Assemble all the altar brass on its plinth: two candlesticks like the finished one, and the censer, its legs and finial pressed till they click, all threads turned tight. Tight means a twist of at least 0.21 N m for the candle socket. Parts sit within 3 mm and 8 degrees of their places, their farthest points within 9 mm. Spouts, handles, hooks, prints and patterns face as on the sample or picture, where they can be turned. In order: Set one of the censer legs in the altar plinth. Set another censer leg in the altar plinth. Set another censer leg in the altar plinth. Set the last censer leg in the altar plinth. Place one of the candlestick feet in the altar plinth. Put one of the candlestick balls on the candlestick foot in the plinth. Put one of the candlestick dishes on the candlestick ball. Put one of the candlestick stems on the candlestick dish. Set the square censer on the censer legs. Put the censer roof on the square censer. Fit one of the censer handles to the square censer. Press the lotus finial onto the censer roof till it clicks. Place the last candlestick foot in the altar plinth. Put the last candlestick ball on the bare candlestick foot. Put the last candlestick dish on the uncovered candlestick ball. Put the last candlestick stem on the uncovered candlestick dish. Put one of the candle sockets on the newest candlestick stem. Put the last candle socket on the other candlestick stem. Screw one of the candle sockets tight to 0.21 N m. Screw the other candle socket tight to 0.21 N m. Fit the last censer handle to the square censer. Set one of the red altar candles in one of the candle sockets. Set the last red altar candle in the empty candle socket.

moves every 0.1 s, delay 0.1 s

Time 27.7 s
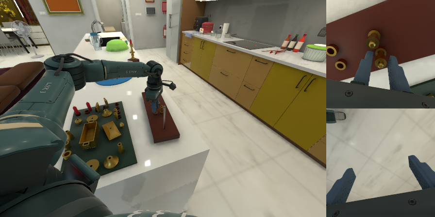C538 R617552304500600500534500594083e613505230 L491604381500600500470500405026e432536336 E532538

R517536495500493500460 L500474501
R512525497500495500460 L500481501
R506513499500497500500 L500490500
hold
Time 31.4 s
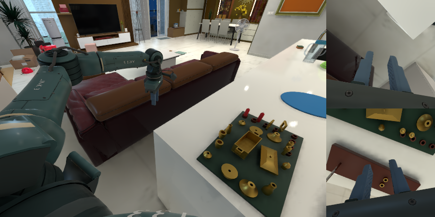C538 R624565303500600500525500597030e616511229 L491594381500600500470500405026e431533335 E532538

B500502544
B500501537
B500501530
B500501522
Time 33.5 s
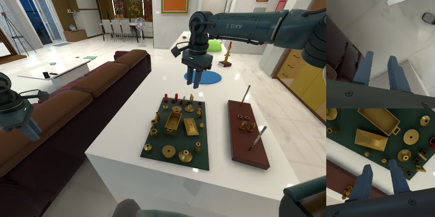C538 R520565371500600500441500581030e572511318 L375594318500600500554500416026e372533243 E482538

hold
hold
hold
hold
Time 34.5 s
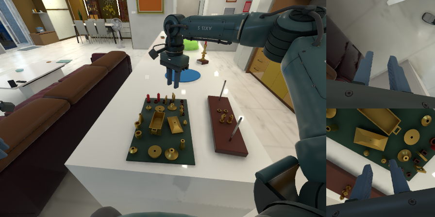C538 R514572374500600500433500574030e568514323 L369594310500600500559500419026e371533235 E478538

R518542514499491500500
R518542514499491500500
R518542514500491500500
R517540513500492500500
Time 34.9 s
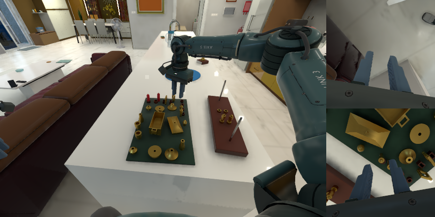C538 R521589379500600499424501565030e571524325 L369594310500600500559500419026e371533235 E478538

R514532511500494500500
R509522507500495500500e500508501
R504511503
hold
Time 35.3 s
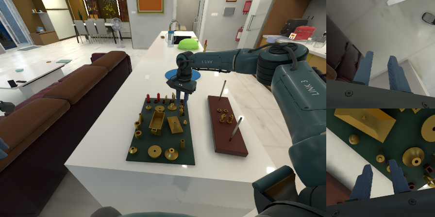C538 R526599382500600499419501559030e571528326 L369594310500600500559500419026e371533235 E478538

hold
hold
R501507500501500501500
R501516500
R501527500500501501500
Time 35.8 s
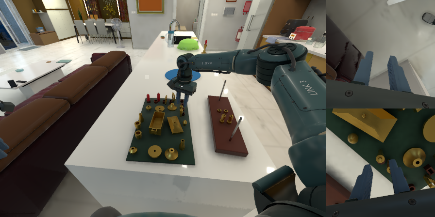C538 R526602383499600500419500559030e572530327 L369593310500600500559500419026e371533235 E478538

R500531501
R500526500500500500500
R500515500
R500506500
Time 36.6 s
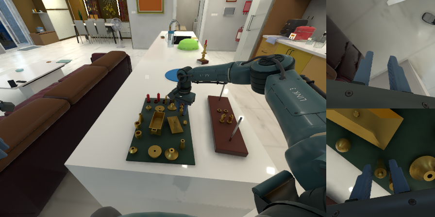C538 R526614383499600499420500560029e570535327 L369593310500600500559500419026e371533235 E478538

hold
hold
R500498500
R500492500
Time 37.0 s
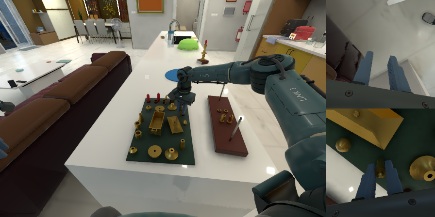C538 R526613383499600499420500560017e570535327 L369593310500600500559500419026e371533235 E478538

R501484500
R507477500500502500500
R517474500500504500500
R532479501500508500500
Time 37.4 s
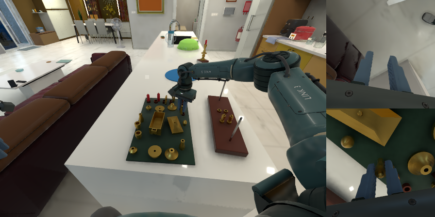C538 R528606383499600500421500561017e574531326 L370593310500600500559500419026e371533235 E478538

R544487501500511500500e528492489
R551493501499512500500
R552496501499513500500
R552497501500513500500
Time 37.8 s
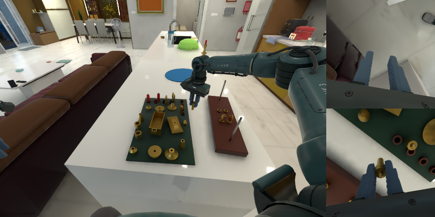C538 R546601383499600499431500573017e586529321 L369594310500600500559500419026e371533235 E478538

R552497502500513500500
R552496502500513499500
R551497501500513499500
R550498501500512500500
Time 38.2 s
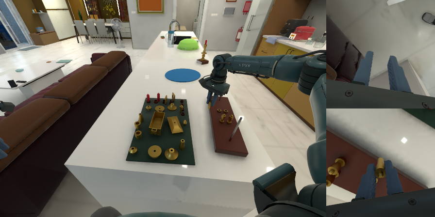C538 R568600383499600499447500585017e596531315 L369594310500600500559500419026e371533235 E478538

R547500501500511500500
R535505501500509500500
R520510501500505499500
R508508501500502499500
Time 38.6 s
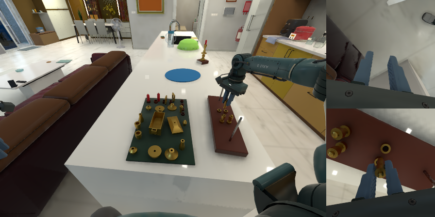C538 R585601383498600499460500591017e600533312 L369593310500600500559500419026e371533235 E478538

R502503500
hold
hold
hold
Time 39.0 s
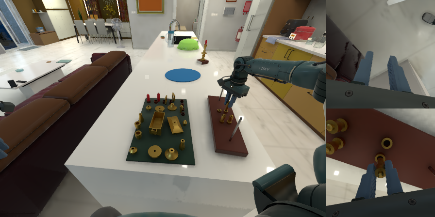C538 R587603383499600500460500592017e601534312 L369594310500600500559500419026e371533235 E478538

R500502500
R501504499
R501505499
R501505500
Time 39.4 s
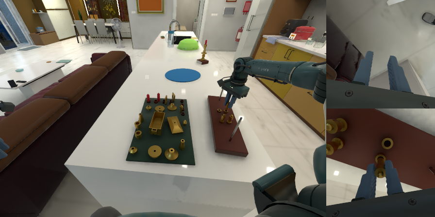C538 R587604383499600499460500592017e601534312 L369594310500600500559500419026e371533235 E478538

R500505500
R499505500
R500505500
R500505500
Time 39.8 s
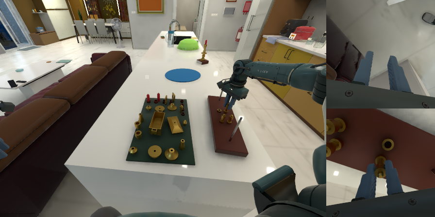C538 R587607383499600499460500592017e601535312 L369594310500600500559500419026e371533235 E478538

R500505500
R500505500
R500505500
R500507500
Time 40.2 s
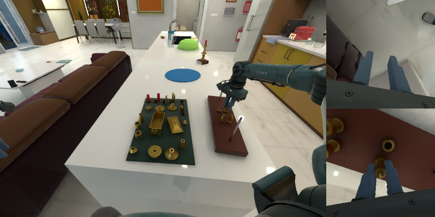C538 R587608383499600500460500592017e600535312 L370594310500600500559500419026e372533235 E478538

R501509500
R501510500
R501511500
hold
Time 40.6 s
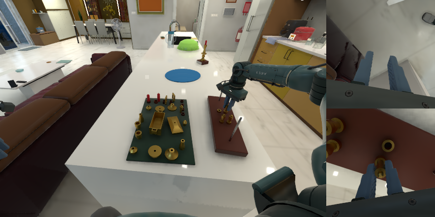C538 R587608384499600500460500592017e600536313 L370594310500600500559500419026e372534236 E478538

hold
R501506500
R501503500500500500510
R501502500
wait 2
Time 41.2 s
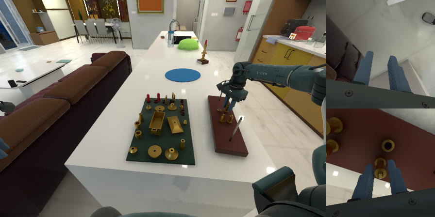C538 R587608383499600500460500592027e601536312 L369593310500600500559500419026e371533235 E478538

R499498500
R499492500
R499485500
R494479501500499500500
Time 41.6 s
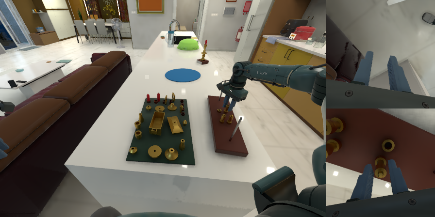C538 R587606383499600500460500592027e601535311 L369593310500600500559500419026e371533235 E478538

R486478502499497500500
R471484504499494500500
R458493505500492500503
R451501505500491500500
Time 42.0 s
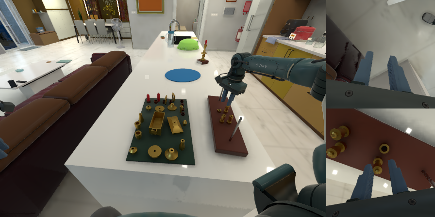C538 R578599384499600499455500589027e597532314 L369593310500600500559500419026e371533235 E478538

R451504505500491500500
R451506505500491500500
R449506506500491500500
R450506506500491500500e468499515
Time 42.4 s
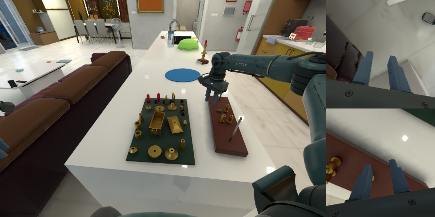C538 R558600387500600499443500582030e586532321 L369594310500600500559500419026e371533235 E478538

R450506506500490500500e465500515
R451506506500490500500e463502514
R453505506500491500500
R463504504500493500500
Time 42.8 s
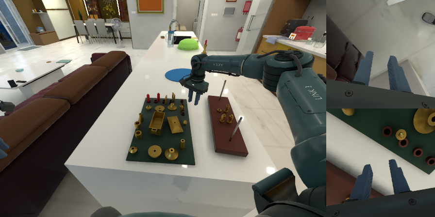C538 R537603390500600499432501574030e570533327 L369593310500600500559500419026e371533235 E478538

R474503503500495500500
R487502502
hold
hold
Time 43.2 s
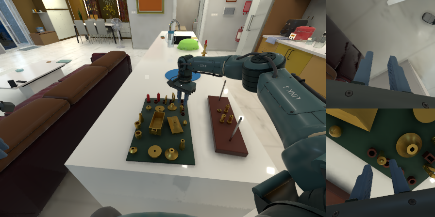C538 R527604391500600499428501569030e564534329 L370594310500600500559500419026e371533235 E478538

hold
R500499500
hold
hold
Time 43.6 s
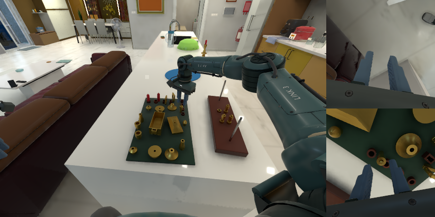C538 R527604391500600499428501569030e565534329 L369594310500600500559500419026e371533235 E478538

R501499500
hold
hold
hold
R499507500500500501500
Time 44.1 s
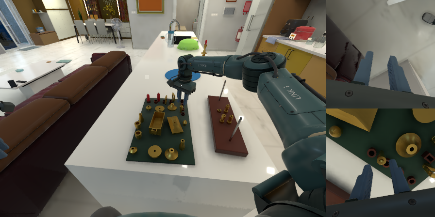C538 R528603391500600499428501569030e565534329 L369594310500600500559500419026e371533235 E478538

R498514501
R499521501
R499523500
R500519500
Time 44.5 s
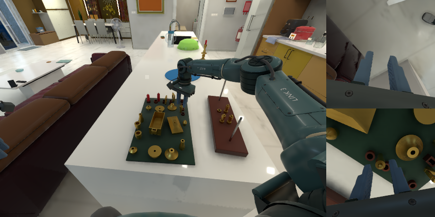C538 R527610391499600499428500570030e564538329 L369594310500600500559500419026e371533235 E478538

R500512500
hold
hold
hold
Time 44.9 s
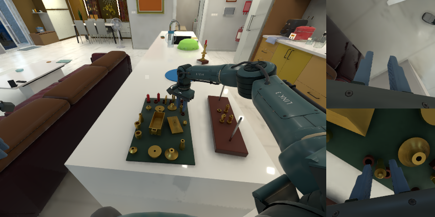C538 R527614391499600499428500569030e563540329 L369594310500600500559500419026e371533235 E478538

R500500500500500500470
hold
hold
hold
hold
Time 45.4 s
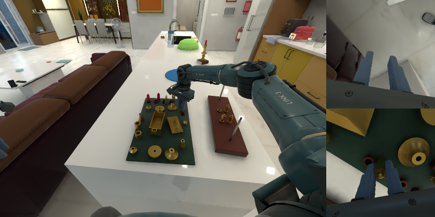C538 R527614391499600499428500569017e563540329 L369594310500600500559500419026e371533235 E478538

hold
R500496500
R500488500
R505479499500501500500
R513473498500504500500
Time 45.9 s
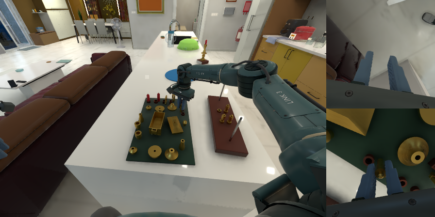C538 R527611391499600499428500570017e565537329 L369594310500600500559500419026e371533235 E478538

R526475497500508500500
R540483496500512500500
R550491495500514500500
R553495494500515500500
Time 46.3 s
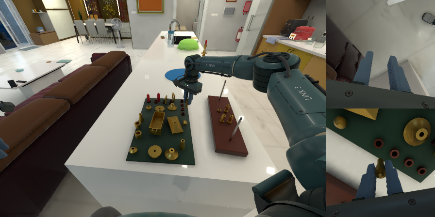C538 R543602389499600499440500580017e578533325 L369594310500600500559500419026e371533235 E478538

R553496494499515500500e533494484
R553496494499516500500
R552496495500515500500
R552497495500515500500
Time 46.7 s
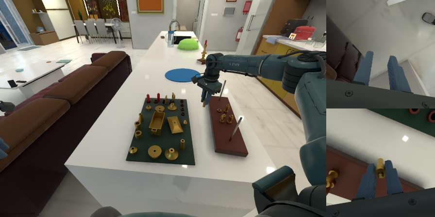C538 R562600387499600499457500590017e591532318 L369594310500600500559500419026e371533235 E478538

R543501495500512500500
R528508497500508499500
R514510499500504499500
hold
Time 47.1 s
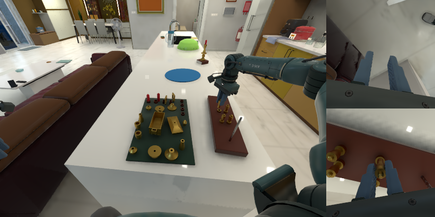C538 R578602385499600499471500596017e597533315 L369594310500600500559500419026e371533235 E478538

hold
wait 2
R499500500
R499501500
hold
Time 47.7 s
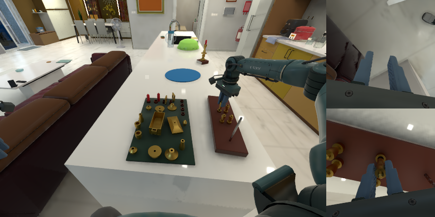C538 R578603385499600499472500596017e597533314 L369594310500600500559500419026e371533235 E478538

hold
hold
R500501500
R501503500
R501504500
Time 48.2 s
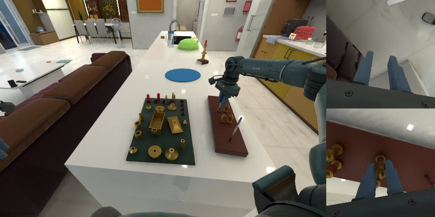C538 R578604385499600499472501596017e597534315 L369594310500600500559500419026e371533235 E478538

R501505500
R500505500
R500505500
R500504500
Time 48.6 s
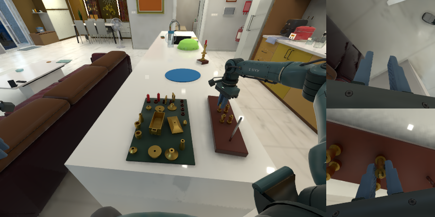C538 R579606385499600499472500596017e597535315 L369594310500600500559500419026e371533235 E478538

R500504500
R500505500
R500505500
R500505500
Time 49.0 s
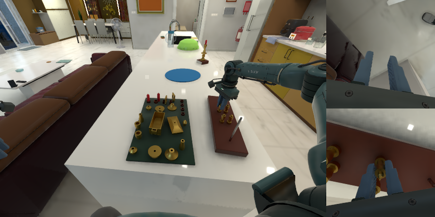C538 R579608385499600499472500596017e597535315 L369594310500600500559500419026e371533235 E478538

R500506500
R500508500
R500509500
R500510500
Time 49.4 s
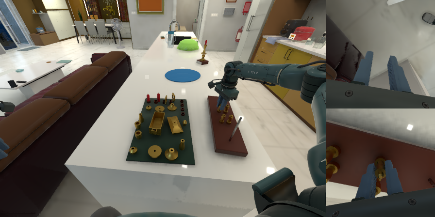C538 R579608386499600500472500596017e597536316 L370594310500600500559500419026e372534236 E478538

hold
R500511500
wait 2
R500506500
R500503500500500500510
R500502500
hold
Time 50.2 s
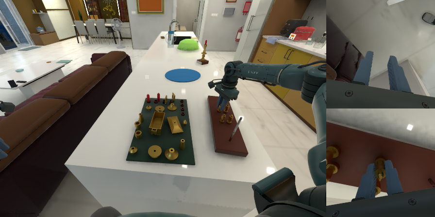C538 R579608385499600500472500596027e597536315 L369594310500600500559500419026e371533235 E478538

hold
R500498500
R500491500
R498483500499501501500
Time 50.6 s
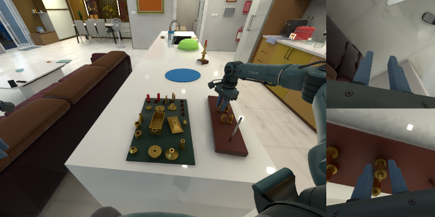C538 R579608385499600500472500596027e597535315 L369593310500600500559500419026e371533235 E478538

R493478501499503502500
R487477503499505504500
R477486504498509507500
R469497506498512510540
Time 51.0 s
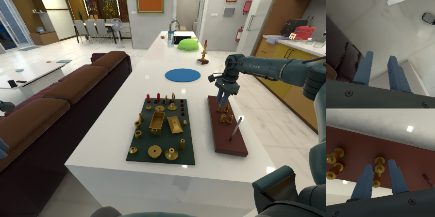C538 R575599386494600499477500597027e595533316 L369594310500600500559500419026e371533235 E478538

R466504507498514511500
R464506507499514511500e488501509
R464506507499514511500e490502506
R464505508500514511500
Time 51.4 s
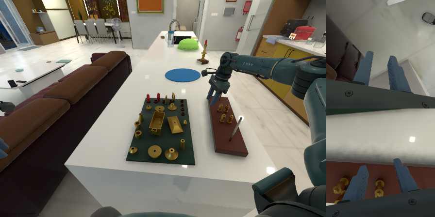C538 R560600389479598499497501600053e591534319 L369594310500600500559500419026e371533235 E478538

R465506508500514511500
R465506509501514512500
R465506509502514512500
R465506509503514511500
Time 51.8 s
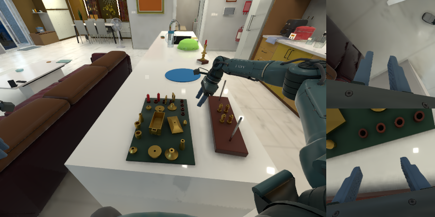C538 R544603393462592507521501598067e588537320 L369593310500600500559500419026e371533235 E478538

R465505509503514511500
R465505509503514511500
R466505509504514511500
R467505509505514510500
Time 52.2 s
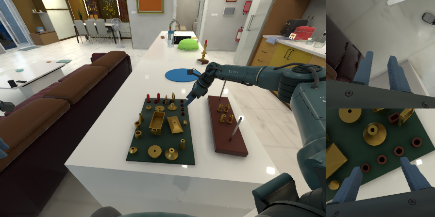C538 R529605397451585520540502592067e587540321 L369593310500600500559500419026e371533235 E478538

R467505510505514510500
R468505509505513510500e492501504 Le500500501
R474504508505510508500
R482502506504508505500
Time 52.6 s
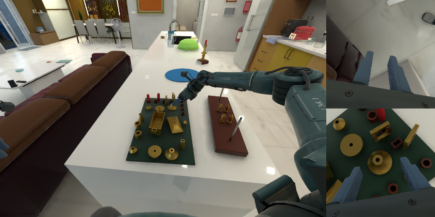C538 R517607401446577534555502583067e584541323 L369594310500600500559500419026e371533235 E478538

R491501503
hold
hold
hold
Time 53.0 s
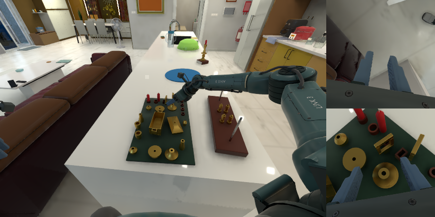C538 R514607402445574539559501581067e583541323 L369594310500600500559500419026e371534235 E478538

hold
hold
R501501500
hold
R501501500
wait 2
